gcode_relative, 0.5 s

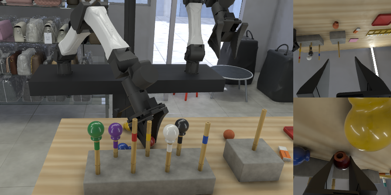R 570 -3 814, 54 36 -76, -54 84 1, 33. L 384 295 1032, 80 -2 -60, 2 100 0, 58. Camera 1199 -141 1252, -89 18 -41, 17 98 5

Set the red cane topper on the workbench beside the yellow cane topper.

T1 G91 G1 X-20.2 Y-47.0 Z18.4 A0.5 B0.1 C-12.0 S23.0
